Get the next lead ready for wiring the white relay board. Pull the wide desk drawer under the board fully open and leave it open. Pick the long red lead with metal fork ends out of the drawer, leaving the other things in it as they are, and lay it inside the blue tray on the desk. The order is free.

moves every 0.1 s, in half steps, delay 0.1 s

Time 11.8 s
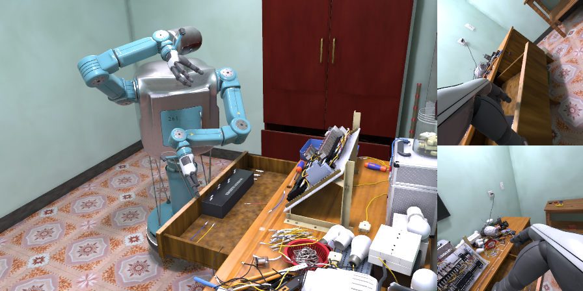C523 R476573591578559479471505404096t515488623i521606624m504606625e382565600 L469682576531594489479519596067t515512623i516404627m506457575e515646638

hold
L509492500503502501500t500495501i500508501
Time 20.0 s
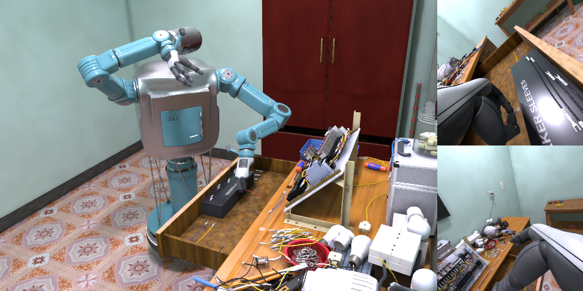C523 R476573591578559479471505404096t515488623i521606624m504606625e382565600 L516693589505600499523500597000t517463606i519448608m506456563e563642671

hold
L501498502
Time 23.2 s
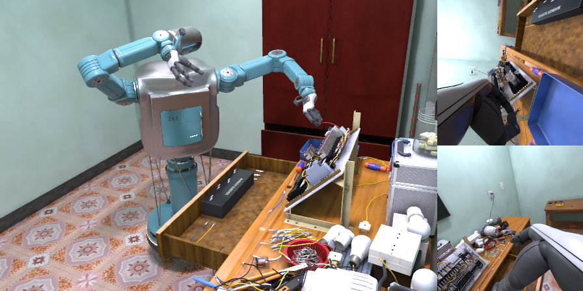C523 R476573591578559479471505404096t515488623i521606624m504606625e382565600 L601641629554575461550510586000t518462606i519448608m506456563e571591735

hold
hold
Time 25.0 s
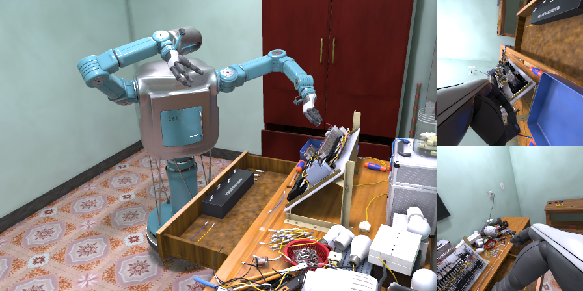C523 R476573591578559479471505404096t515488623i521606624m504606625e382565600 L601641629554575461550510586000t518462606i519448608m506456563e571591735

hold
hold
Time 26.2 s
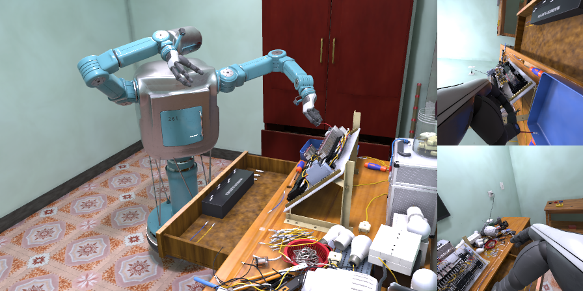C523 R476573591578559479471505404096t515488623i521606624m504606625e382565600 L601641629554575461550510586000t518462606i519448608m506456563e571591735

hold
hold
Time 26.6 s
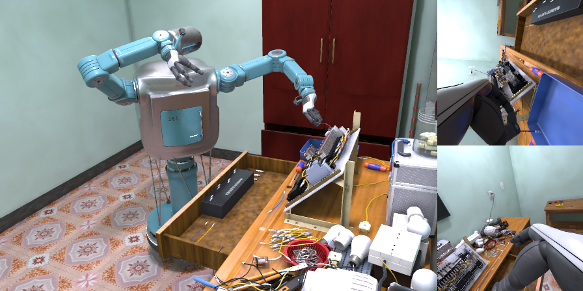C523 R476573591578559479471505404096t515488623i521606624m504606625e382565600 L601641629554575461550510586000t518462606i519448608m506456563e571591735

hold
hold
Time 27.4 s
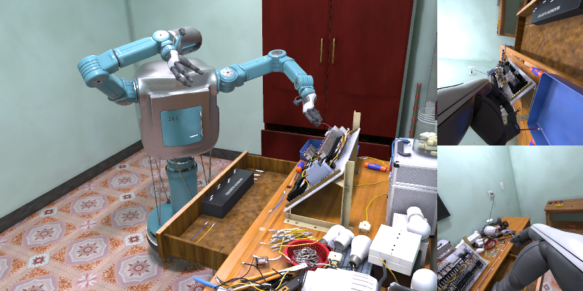C523 R476573591578559479471505404096t515488623i521606624m504606625e382565600 L601641629554575461550510586000t518462606i519448608m506456563e571591735

hold
hold
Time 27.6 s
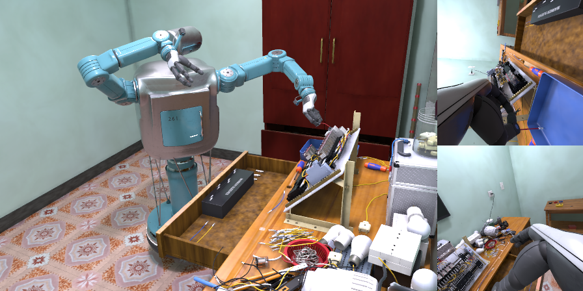C523 R476573591578559479471505404096t515488623i521606624m504606625e382565600 L601641629554575461550510586000t518462606i519448608m506456563e571591735

hold
hold
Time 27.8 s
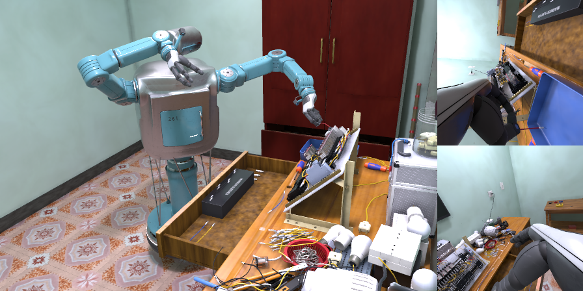C523 R476573591578559479471505404096t515488623i521606624m504606625e382565600 L601641629554575461550510586000t518462606i519448608m506456563e571591735

hold
hold
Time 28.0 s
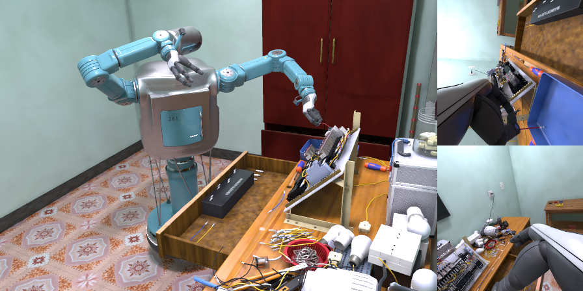C523 R476573591578559479471505404096t515488623i521606624m504606625e382565600 L601641629554575461550510586000t518462606i519448608m506456563e571591735

hold
hold
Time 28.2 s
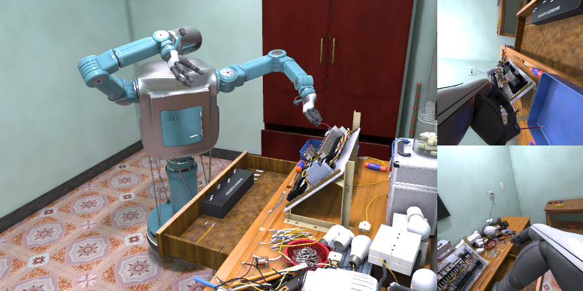C523 R476573591578559479471505404096t515488623i521606624m504606625e382565600 L601641629554575461550510586000t518462606i519448608m506456563e571591735

hold
hold
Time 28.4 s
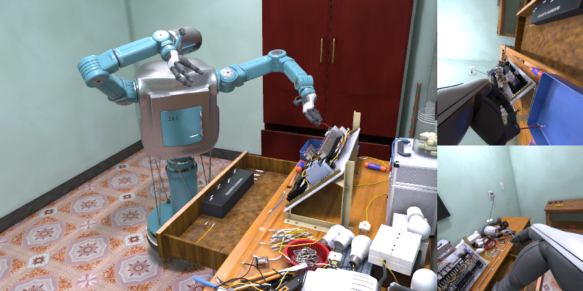C523 R476573591578559479471505404096t515488623i521606624m504606625e382565600 L601641629554575461550510586000t518462606i519448608m506456563e571591735

L517500489503500505500
L535502476507500510500
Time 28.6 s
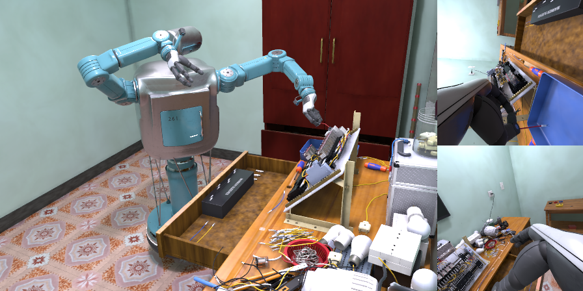C523 R476573591578559479471505404096t515488623i521606624m504606625e382565600 L601641629553575461550509586000t518462606i519448608m506456563e571592734

L552502461512500516500
L561502452517500521500
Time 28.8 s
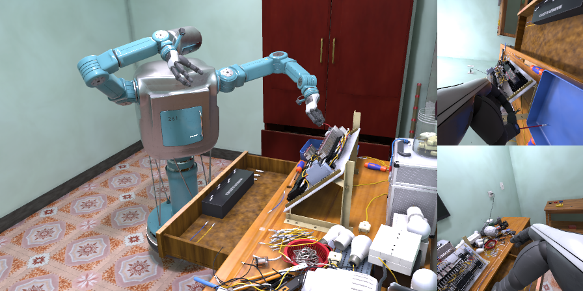C523 R476573591578559479471505404096t515488623i521606624m504606625e382565600 L606641626550579464549509587000t518462606i519448608m506456563e575596728

L559506453520500523500
L548514461520498523500
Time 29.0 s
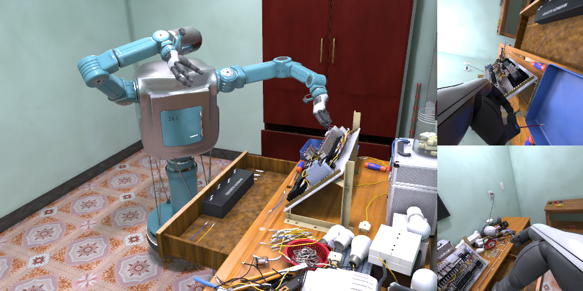C523 R476573591578559479471505405096t515488623i521606624m504606625e382565600 L612642621543585469549507587000t518462606i519448608m506456563e578602718

L512526488517498521500
L476534514512498516500
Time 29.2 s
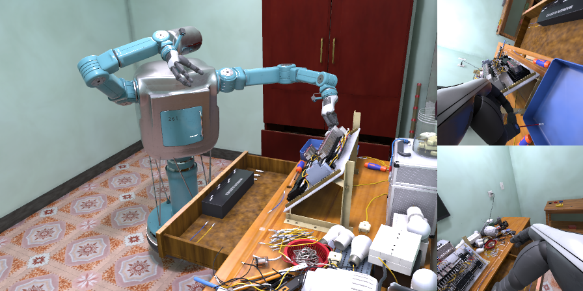C523 R476573591578559479471505405096t515488623i521606624m504606625e382565600 L616644618535590475548505588000t518462606i519448608m506456563e580606711

L460538531511498513500
L456540533510500511500
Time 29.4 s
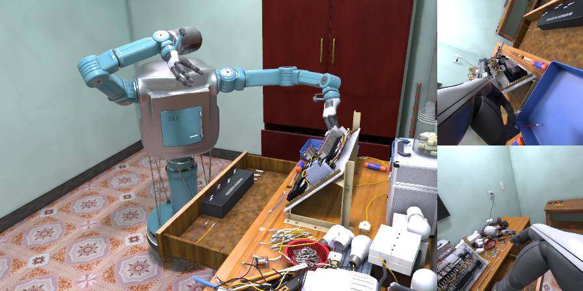C523 R476573591578559479471505404096t515488623i521606624m504606625e382565600 L612648620530593480547504588000t518462606i519448607m506456563e579605713

L457542530510500511500
L459544529510500511500
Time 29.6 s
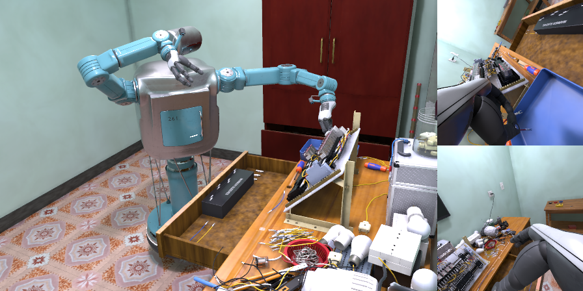C523 R476573591578559479471505404096t515488623i521606624m504606625e382565600 L607652624526595483547503588000t518462606i519448607m506456563e579603716

L466546526508500512500
L472550520507500510500
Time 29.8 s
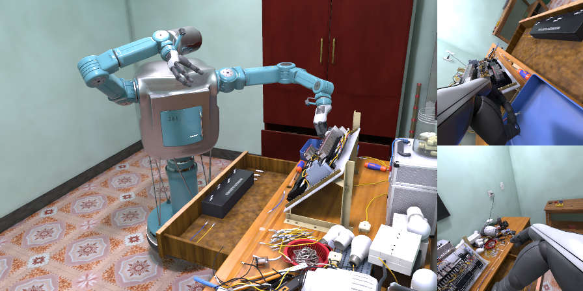C523 R476573591578559479471505404096t515488623i521606624m504606625e382565600 L604656626524596486547502588000t518462606i519448607m506456563e578603718

L477550516506500508500
L480550514506500508500
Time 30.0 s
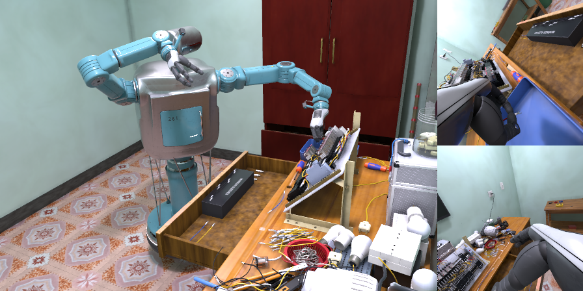C523 R476573591578559479471505404096t515488623i521606624m504606625e382565600 L601661629520597488547501588000t518463607i519448607m506456563e578602719

L483550511505500506500
L487548509504500505500
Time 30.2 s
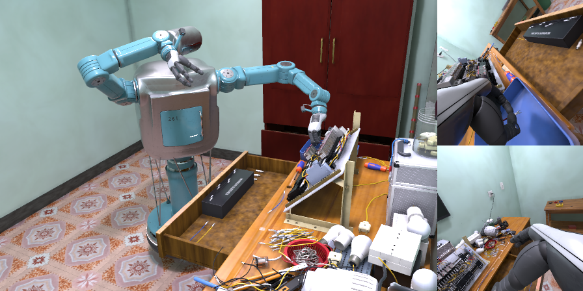C523 R476573591578559479471505404096t515488623i521606624m504606625e382565600 L598668631517598491547500588000t518463607i519448607m506456563e578603718

L492538506
L497528504
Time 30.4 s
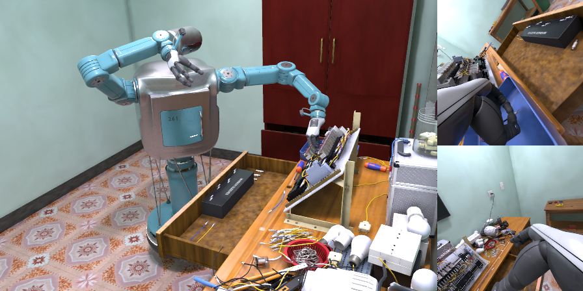C523 R476573591578559479471505404096t515488623i521606624m504606625e382565600 L597673631515599492547500588000t518463607i519449606m506456563e578604718

L500516500
L500506500
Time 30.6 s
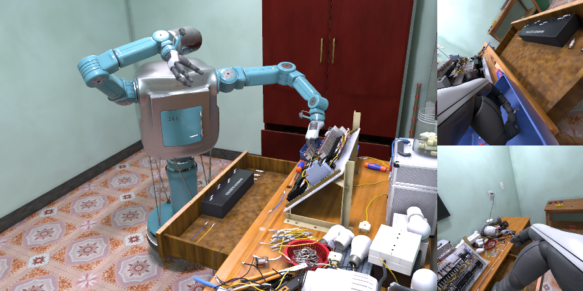C523 R476573591578559479471505404096t515488623i521606624m504606625e382565600 L597675632515598492547500588000t518462607i520450605m506456563e578604718

Lt500496498i500501501m500500501
hold
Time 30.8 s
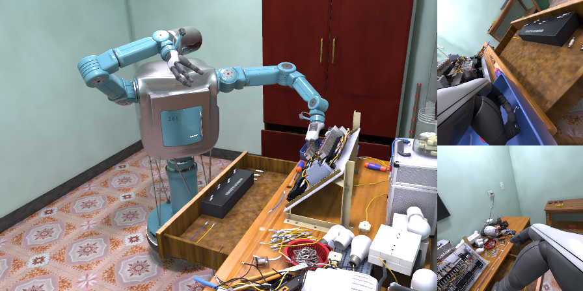C523 R476573591578559479471505404096t515488623i521606624m504606625e382565600 L597675632515598492547500588000t518462607i520450605m506456563e578604718

Lm500500503
hold
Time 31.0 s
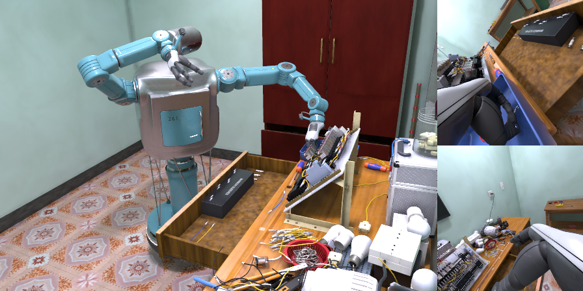C523 R476573591578559479471505404096t515488623i521606624m504606625e382565600 L597675632515598492547500588000t518462607i520450606m506456564e578604718

L500500500t500498499i500499501
L500496500t498508501i498488503m500499503
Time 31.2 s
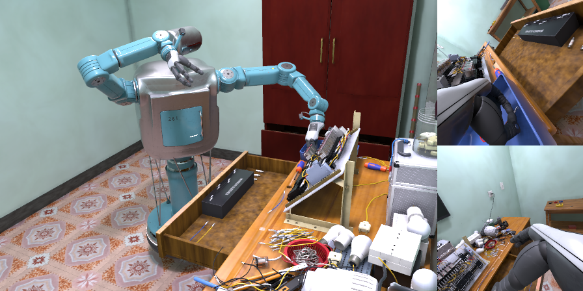C523 R476573591578559479471505404096t515488623i521606624m504606625e382565600 L597675632515598492547500588000t518462607i520450606m506456566e578604718

L499488498499500498500t497517502i497479503m500499505
L499474498496500495500t497521502i496476502
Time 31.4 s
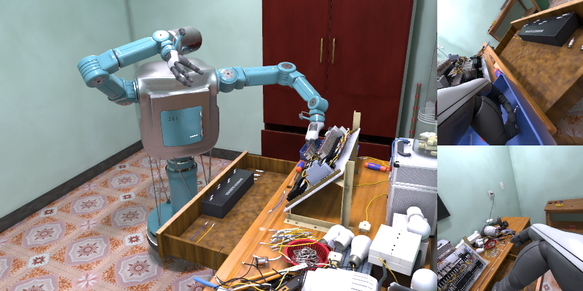C523 R476573591578559479471505404096t515488623i521606624m504606625e382565600 L597675632515598492547500588001t517465607i519444608m506455567e578604718

L498454501494500492500t499515501i498481500m500500503
L497432504491500487500t500509500i499489500m500501504
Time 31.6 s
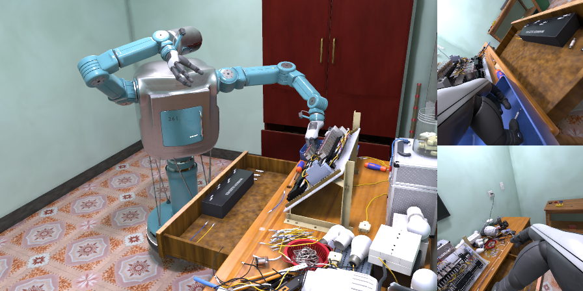C523 R476573591578559479471505404096t515488623i521606624m504606625e382565600 L597672632518598490547500588023t515479609i516428609m506455570e578602720

L486420512488500484500e483462546
L469420524484500481500m500501503e473454562
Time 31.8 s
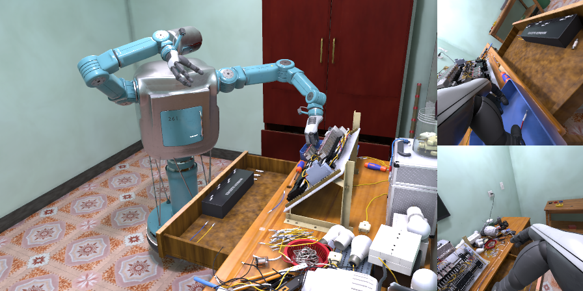C523 R476573591578559479471505404096t515488623i521606624m504606625e382565600 L596664632523596487547501588031t515484609i516421609m506456572e576598725

L458426532483500479500
L451436537485500478500
